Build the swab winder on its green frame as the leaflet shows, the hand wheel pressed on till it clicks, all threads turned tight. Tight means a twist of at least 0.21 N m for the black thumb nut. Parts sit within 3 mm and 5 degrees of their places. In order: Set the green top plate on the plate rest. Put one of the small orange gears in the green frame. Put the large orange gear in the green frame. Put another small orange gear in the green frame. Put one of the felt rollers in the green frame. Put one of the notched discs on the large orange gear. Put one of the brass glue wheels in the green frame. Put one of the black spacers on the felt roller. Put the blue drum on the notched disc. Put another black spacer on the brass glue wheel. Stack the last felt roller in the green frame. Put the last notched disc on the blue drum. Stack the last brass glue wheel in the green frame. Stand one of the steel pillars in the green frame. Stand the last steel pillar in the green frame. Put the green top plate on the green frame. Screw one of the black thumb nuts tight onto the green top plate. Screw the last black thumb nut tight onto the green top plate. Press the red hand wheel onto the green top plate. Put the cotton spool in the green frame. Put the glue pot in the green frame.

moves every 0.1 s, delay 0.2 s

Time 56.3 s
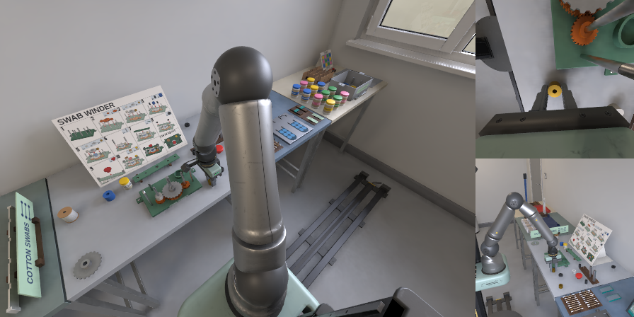C547 R477669367500600500437500578026e507537323

hold
R499500500500500500490
hold
R500500500
hold
R500498499
R498490499
R495480499
R490468499
R485459497
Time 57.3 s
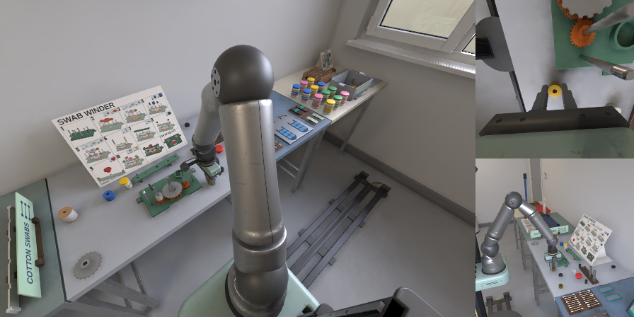C547 R476666367500600500437500578026e507536321

R481454496
R477455496
R471463495
R465474493
R463490493
